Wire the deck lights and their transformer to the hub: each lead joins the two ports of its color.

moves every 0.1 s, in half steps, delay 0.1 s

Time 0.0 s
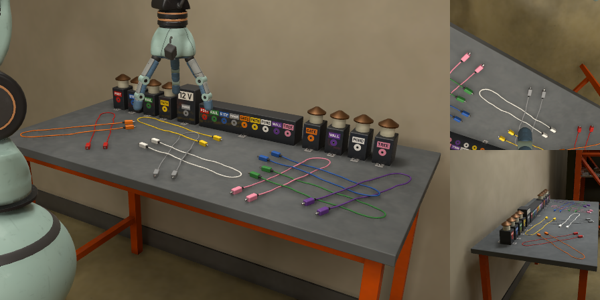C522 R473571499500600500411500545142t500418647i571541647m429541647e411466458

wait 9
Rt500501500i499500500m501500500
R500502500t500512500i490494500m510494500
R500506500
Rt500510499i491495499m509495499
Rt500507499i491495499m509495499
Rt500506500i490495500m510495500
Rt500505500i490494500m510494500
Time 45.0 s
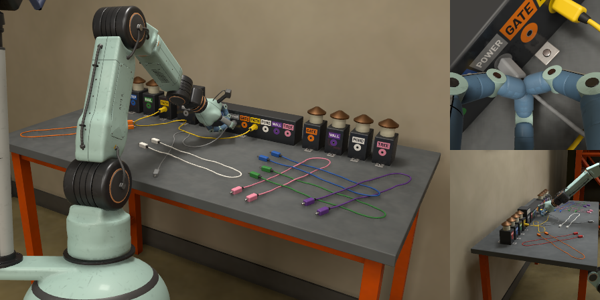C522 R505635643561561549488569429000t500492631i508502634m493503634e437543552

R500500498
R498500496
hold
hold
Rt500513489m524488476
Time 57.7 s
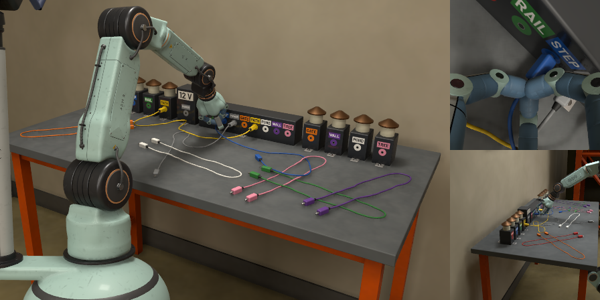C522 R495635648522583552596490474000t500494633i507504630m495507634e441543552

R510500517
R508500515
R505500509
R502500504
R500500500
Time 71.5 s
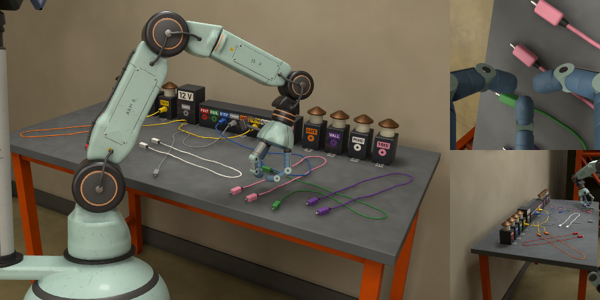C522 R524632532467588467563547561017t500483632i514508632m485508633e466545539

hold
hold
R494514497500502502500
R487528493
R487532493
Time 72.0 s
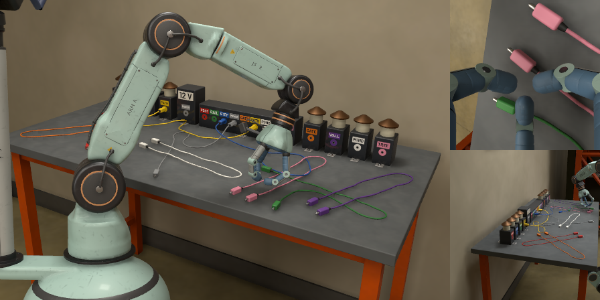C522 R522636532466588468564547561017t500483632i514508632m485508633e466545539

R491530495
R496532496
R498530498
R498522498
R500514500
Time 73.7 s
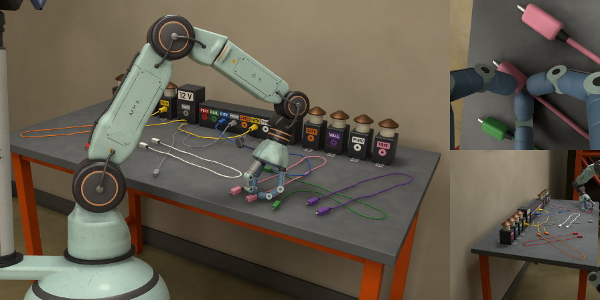C522 R521643531466588467564547561009t500484629i510505633m490505633e468547540

R500494500i491496493
R498488498
R498480498
R500476500t500503500i490496494m510496494
R502472502
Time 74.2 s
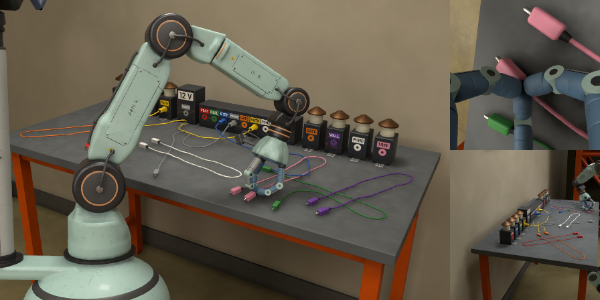C522 R521640531466588468564547561003t500488629i509502631m492502631e467546539

R500468500t500502500
R500468500t500502500i490497494m510497494
R500476500
R500488500t500503499m511497493
Ri489497493
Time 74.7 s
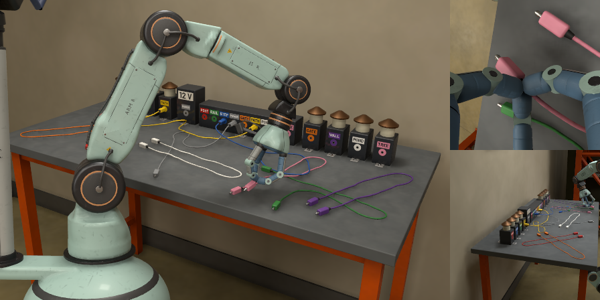C522 R521633531466588468564547561002t500490630i508502632m492501632e464544538

hold
hold
R513490505501508494500t500506496i484494488m516494488
R525480509504518485500t500507496i483493487m517493487
R538480514506524479500m517493486
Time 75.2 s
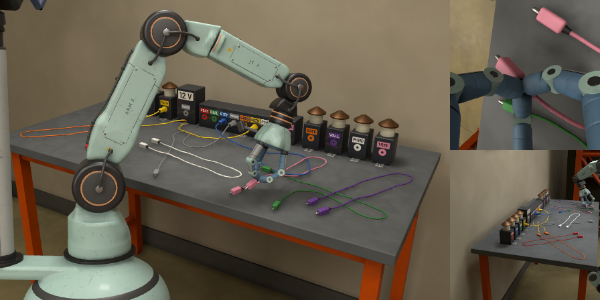C522 R523631532468590471570543557001t500490630i508501633m493501633e464544538

R546486519505530477500t500508495i482493486m518493486
R555490522507538477500
R559492524509546475500t500509494i481493484m519492484
R559496522511550477500t500511493i479491482m521491482
R555498522512548481500t500512492i477490479m523490479
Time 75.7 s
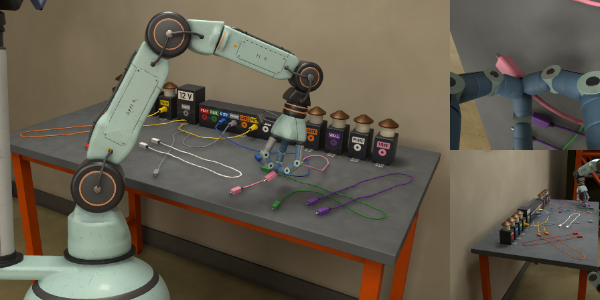C522 R538628538481597488593522528001t500491630i508501633m493501633e468545536

R553498520512550483500t500513491i476490478m524489478
R550498518512552485500i476490477m524489477
R548498519513552487500t500514490
R546500519515550488500
R546502519515552490500
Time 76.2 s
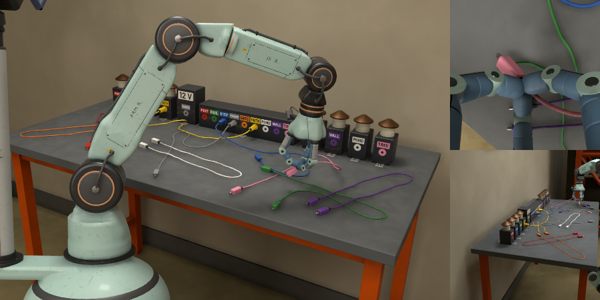C522 R552628544492599506598509483000t500491631i508501634m493501634e474547534

R546502519515554492500
R544502519517552494500
R546502517518552496500
R546502517518552498500
R544504519520552500500
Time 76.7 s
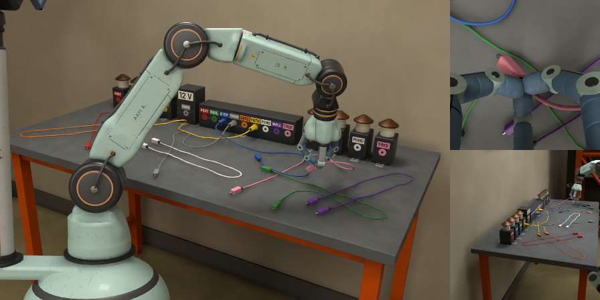C522 R565629550502597522579512440000t500491631i508501634m493502634e479550532

R544502519520552502500
R544504517521550504500
R546504519521550504500
R544506519521550506500
R547504521523550507500
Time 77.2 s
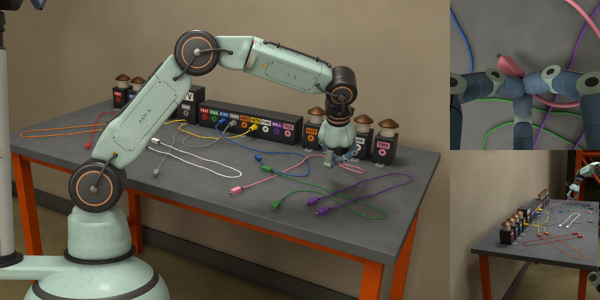C522 R578629556513592537542529414000t500491631i508501634m493502634e485554530

R547506521525550509500
R549506523525548509500
R549508525525548509500
R553510526525546511500
R555510528525544511500
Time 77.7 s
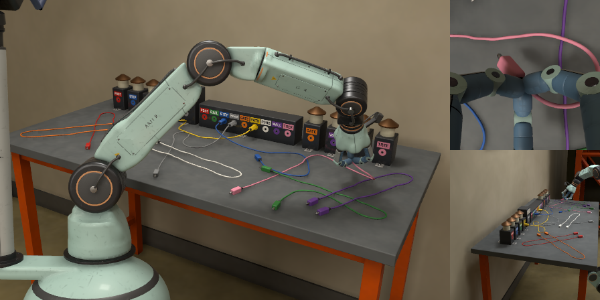C522 R591631563523584549497551414000t500491631i508501634m493502634e493561530

R558514530528544513500
R558514534527540511500
R556514536525534509500
R550514537523526507500i475489476m525488476
R540514534516514502500
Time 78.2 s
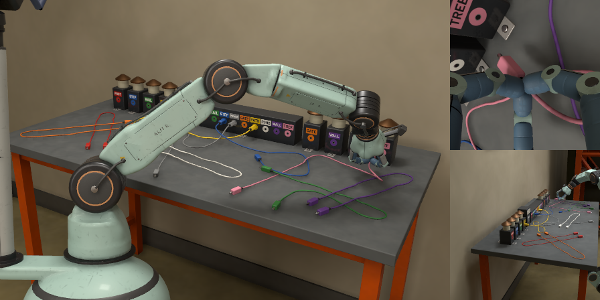C522 R607634573532575558464567435000t500491631i508501634m493502634e502572530

R529512529510506499500
R514506517t500513490i477490478m524489478
R505500506t500510493i480492483m520491483
hold
R500500500
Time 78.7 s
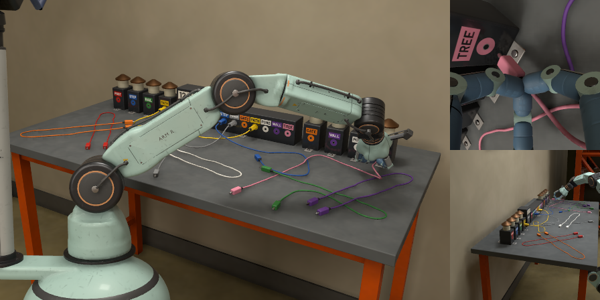C522 R611636577534572560463569438000t500491632i508501635m493501635e505576531

hold
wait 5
R502498504504498498500
R505498508508498495500
R505498508509498495500
R505496508509498495500
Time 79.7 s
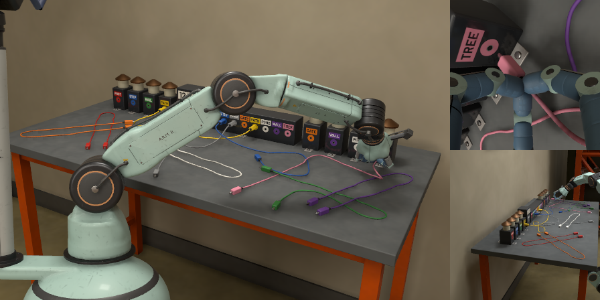C522 R612635578535569563465572441000t500491632i508501635m493501635e505576531

R505498509
R505500509502500498500
R505500511
R505500511
R505500511t500511492i479491481m521490481
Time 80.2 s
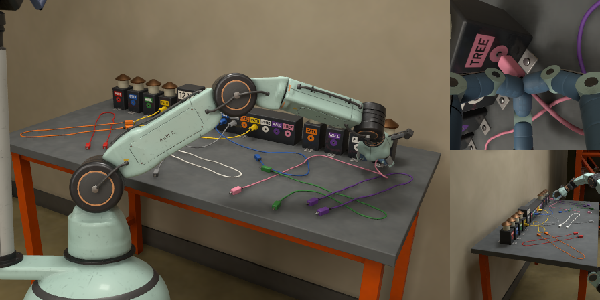C522 R613635580536566566467575443000t500491632i508501635m493502635e506578531

R508500513t500512491i477490479m523489479
R508500515t500513489i476489476m524488476
R508500519t500514489i475488475m525487475
R508500521
R508502519
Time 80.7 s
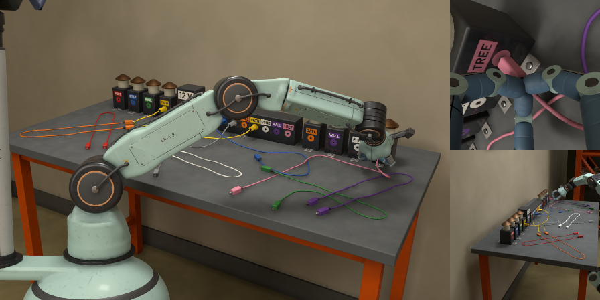C522 R614634582536566566467575443000t500492631i508502635m493502635e507580531

R508504517
R508504515
R503504510
R500504504
R498504500
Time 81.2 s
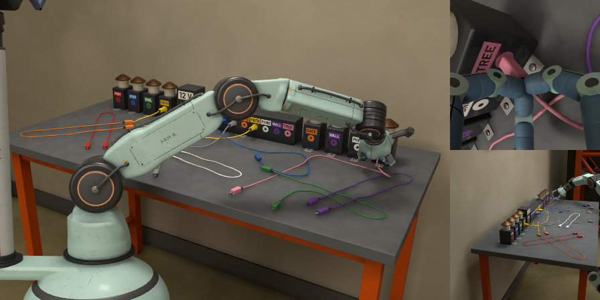C522 R614634582536566566467575443000t500492631i508502635m493503635e507579531

R498504500
R500502500
R500502500
hold
Rt500513490i476489477m524488477
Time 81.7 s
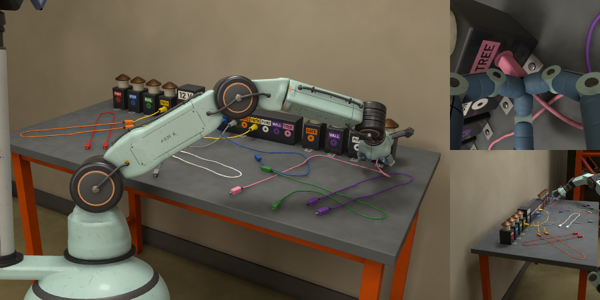C522 R614635582536566566467575443000t500492632i508502635m493502635e507579531

Rt500513489i476488476m524488476
Rt500508493i482492483m518492483
R498500498t500499498i495500493m504499493
Rt500493500i505506497m494505497
Rt500492501i507507498m492507498
Ri508508500m492508500
Ri505504501m496504501
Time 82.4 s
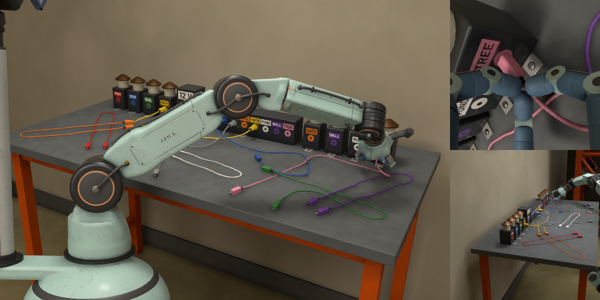C522 R613635581536566566467575443012t500485632i512507632m488507632e506579531

Ri501501501m499501501
hold
Ri499499500
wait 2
R489486489500502502500
R473472479498502502500
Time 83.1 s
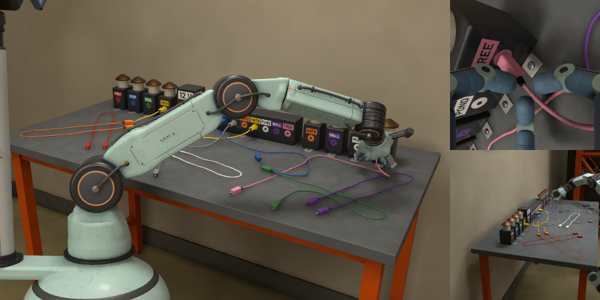C522 R613634581536566566466575443018t500483632i514509633m486509633e505577531

R453466473492492501500
R437472475486482498500
R423478476479470496500
R415484479475460495500
R416492483475454495500
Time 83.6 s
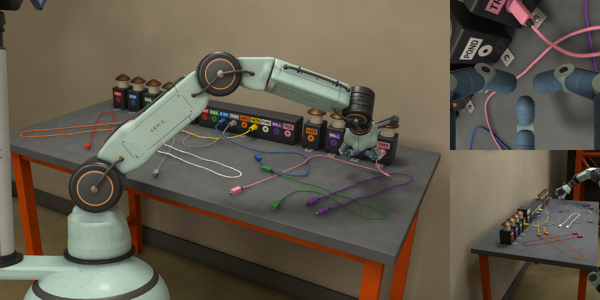C522 R595627574526574562482567428018t500483632i514509633m486509633e495563531

R416494487477450495500
R418496491477446495500
R421498493479444494500
R423502495481444496500
R423502497482444498500
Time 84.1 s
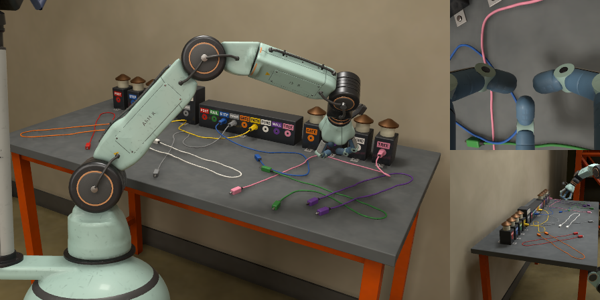C522 R572627571503584554524551418018t500483632i514509633m486509633e486556532

R421502499484444502500
R419504499486444504500
R417506497489444505500
R417508499489446507500
R421510499491454511500
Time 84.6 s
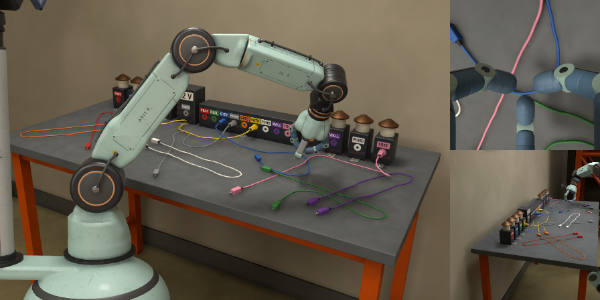C522 R550628569478590538562543434018t500483632i514509633m486509633e480552536

R432514500493462513500
R447520498495474513500
R464522500497484510500
R482514500499492506500
hold
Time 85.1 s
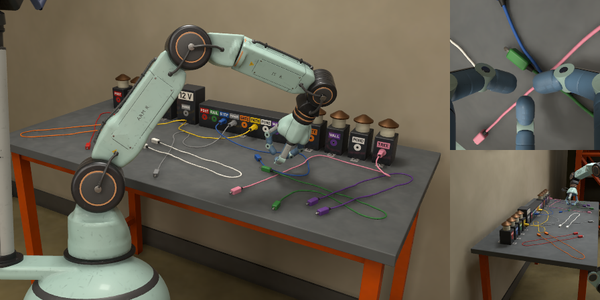C522 R537632569463588528571547447018t500483632i514509633m486509633e479552538

hold
hold
R489502509t500495500i505503500m495502500
R476502517
R466500524m496502500
R463500528t500498500
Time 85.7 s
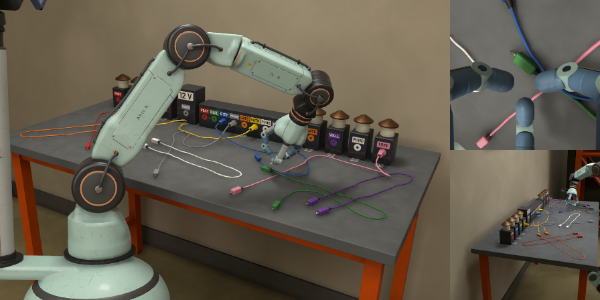C522 R533633571463588528571547447026t500479632i518511633m482510633e475551539

R459504531
R455510531
R459516527500498502500
R468522522
R479526514
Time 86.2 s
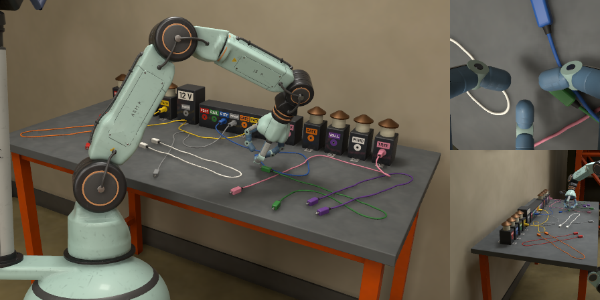C522 R522636578462588528571547447029t500477632i519511633m481511633e469548542

R489528507
R494526503
R498522500
R500516500
R504512500
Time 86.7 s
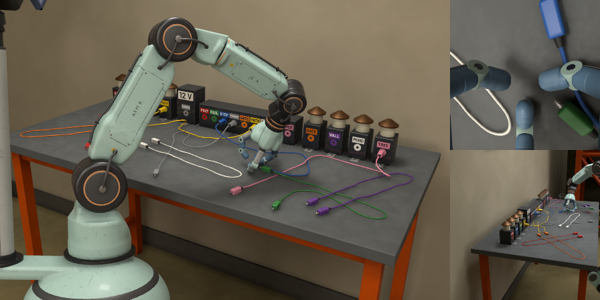C522 R520642580462588528570547447029t500477632i519511633m481511633e470549543

R514508496
R525504491
R529504487i501502501
R524504483i502503501m500502500
R522504481
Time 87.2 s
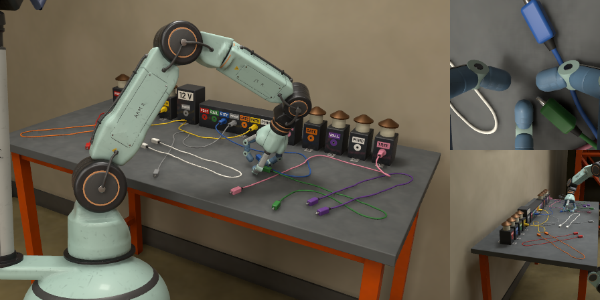C522 R524643578462588528571547447027t500477632i519509632m481510632e474551543

R524504481i502504502
R524502483i501505502m499503501
R524504483
R524504481i501506502m498503502
R524504479t500505500i496501501m503499501
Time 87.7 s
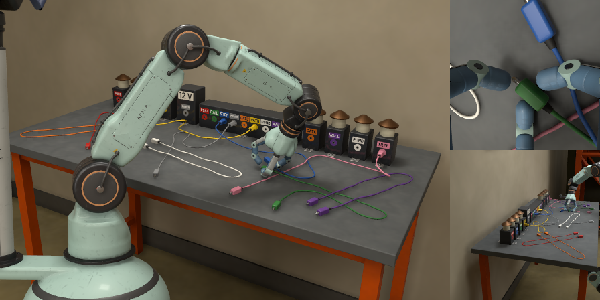C522 R531643574462588528571547448028t500477632i519509632m481511632e478553541

R528504479i496500501
R528506479t500505500i496499500m504498500
Rt500502499i497500498m503499498
R500506498t500508496i491496494m509495494
R496506502t500513493i485493489m515491489
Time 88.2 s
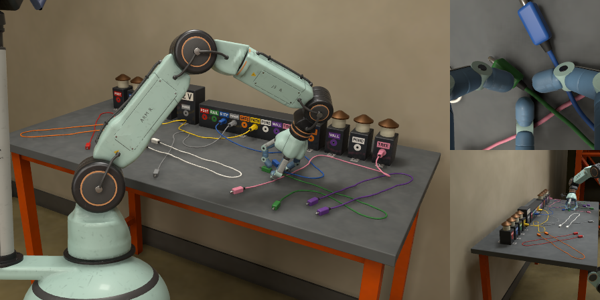C522 R536643570462588528571548448019t500481631i514507631m485508631e481555540

Rt500515491i483491486m517490486
Rt500510496i489494493m511494493
Rt500493506i508506508m492506507
Ri508506507
Rt500492505i509506506
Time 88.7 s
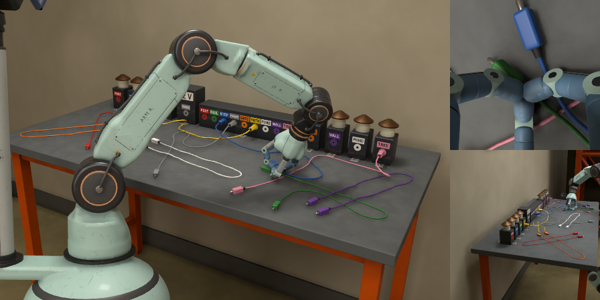C522 R535644570462588528571547447003t500489628i508504629m492504628e481555540

R498502502t500494504i507505504
R494502505500498498500t500496503i506505504
R493502507500496498500i506504504
R494506505
R498510504i505502503
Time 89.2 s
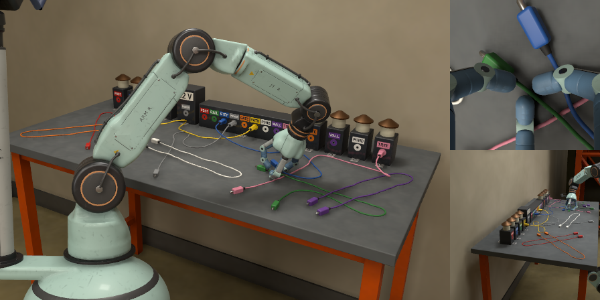C522 R534643571463589528572546448018t500482633i514509632m486508632e480554540

Rt500503500i502501502m502499500
Rt500506499i498498501m504498500
Rt500506499i497498501
Rt500505500i497498501m504498501
Rt500504500i497499501m504499501
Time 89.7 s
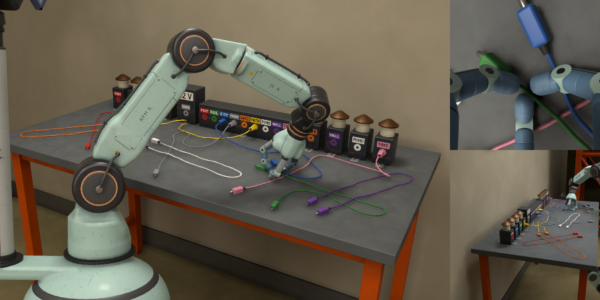C522 R535644571463589528572546448009t500488633i512506632m489506632e480554540

Rt500504500i496499501m504499501
Rt500505500i496499501m504498501
Rt500505500i496499500m504498500
R498506500t500505500i495499500m505498500
Rt500501499i495498500m501500500
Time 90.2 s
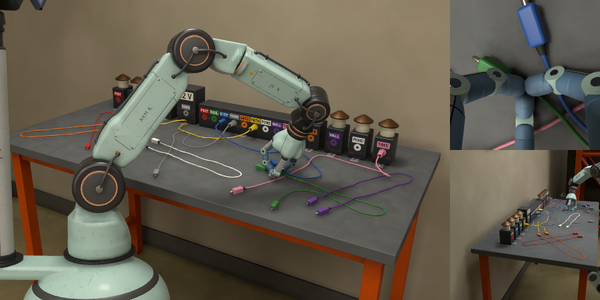C522 R534644571463589528572546449000t500492634i508504633m493504633e480554540

hold
Rt500503497i498500498m502499498
Rt500506496i495498496m506497496
Rt500509494i492496493m510495493
Rt500510494i490495492m511494492
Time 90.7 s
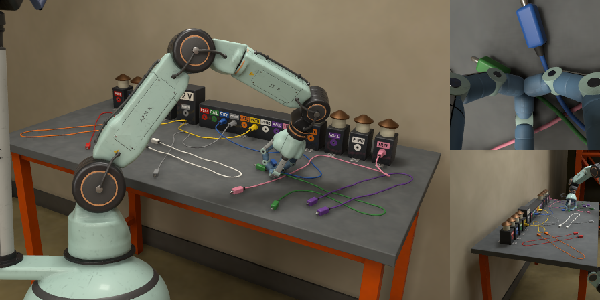C522 R534644571463589527572546449000t500492634i507503633m493503633e480554540

R498500500
R498492502
R498486502
R500480500
R500474500
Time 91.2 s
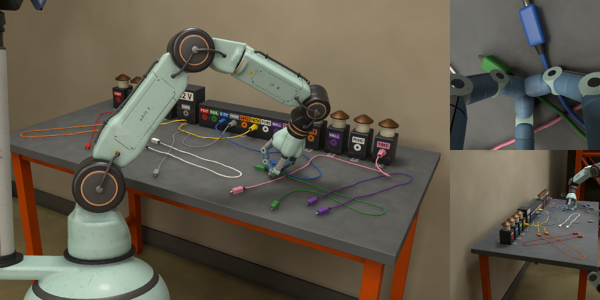C522 R534642571462589527572547448000t500494633i507503633m493503633e479554540

R500470500
R500470500
R500468500
R500476500
hold
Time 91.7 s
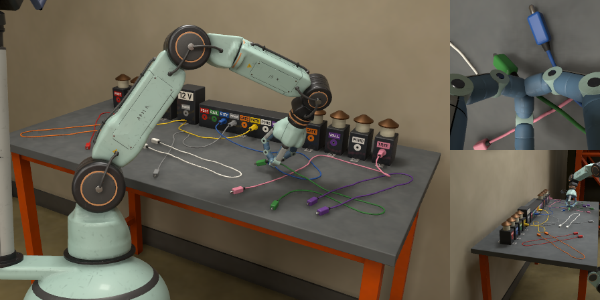C522 R534634571462589527572546448000t500495633i507503633m493503633e477552539

hold
hold
hold
hold
hold
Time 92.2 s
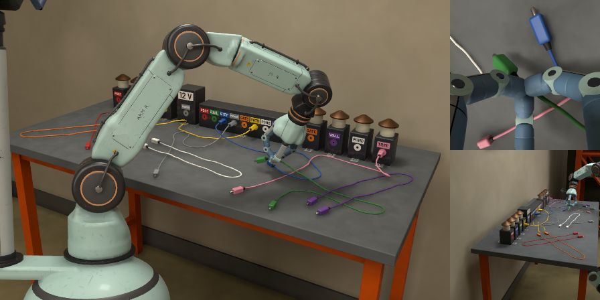C522 R534633571462588527572547448000t500495633i507503633m493503633e477552539

hold
hold
hold
hold
hold
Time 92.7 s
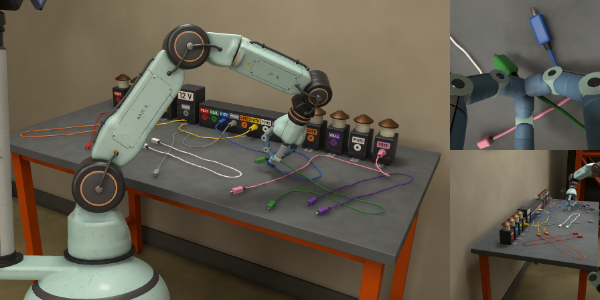C522 R534633571462588527572547448000t500495633i507503633m493503633e477552539

R487500513500508500500
R473500527500514500500
R460500541500516500500
R455500549500516500500
R448504556500516500500
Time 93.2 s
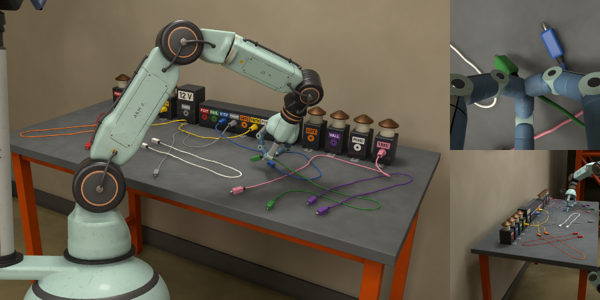C522 R528634577465588531567547442000t500495633i507503633m493503633e470548541

R442508559500516500500
R446516554500516500500
R457522545500518500500
R468524534500514500500
R478524523500508500500
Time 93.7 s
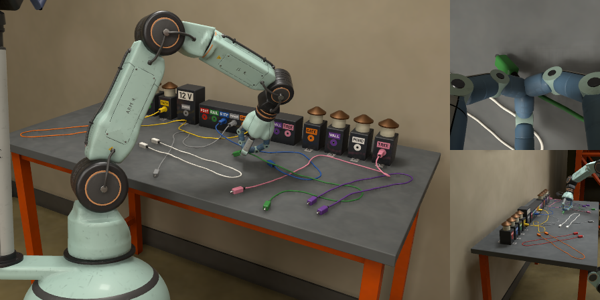C522 R515638591470589535557546432000t500495633i507503633m493503633e460545544

R489522511500504500500
R496518504
R500512500t500503496i494498495m506497495
Rt500495498i501502498m499502498
Rt500490500i506505500m493505500
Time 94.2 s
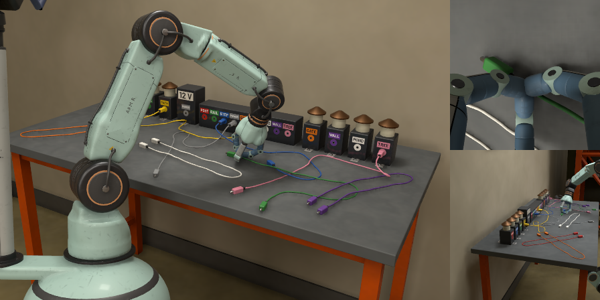C522 R512642593471589536555546430000t500494633i507503632m493503633e460545545

Rt500489501i507506501m492506501
Rt500493501
Rt500498500m497501500
hold
R500496500
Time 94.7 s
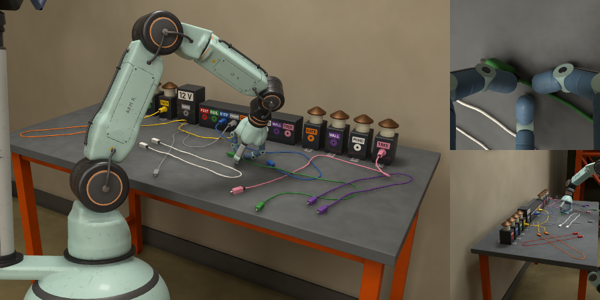C522 R512642593471589536555546430017t500483633i514508633m486508633e460545545

R502484498
R504474496
R504482496
R502494498
hold
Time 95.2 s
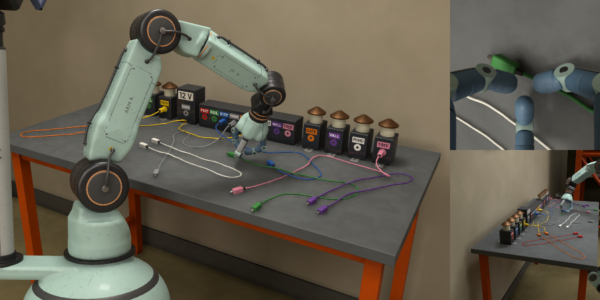C522 R513638593471589536555546430017t500483633i515508633m486508632e459544544

hold
hold
hold
hold
hold
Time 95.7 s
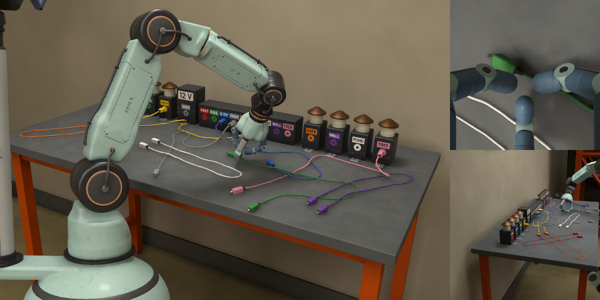C522 R513638593471589536555546430017t500483633i515508633m486508632e459544544

hold
hold
hold
hold
hold
